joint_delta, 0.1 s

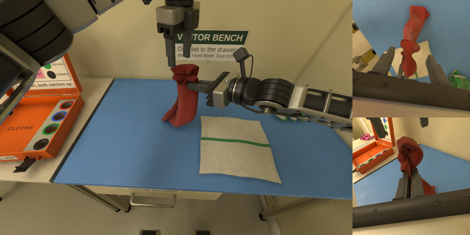R joints 66 57 -79 121 -138 18 -146, 482 -51 1041, 57 77 -27, 80 -60 1, 4. L joints 100 1 -76 54 92 -107 108, 515 -9 1111, -1 -2 -100, 80 -60 0, 62. Torso joints 423. Base. Head 0 48. Camera 119 0 1294, 67 0 -74, 0 -100 0

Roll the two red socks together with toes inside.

R499500501501499501501496 L503514532404528482412538 B500500500
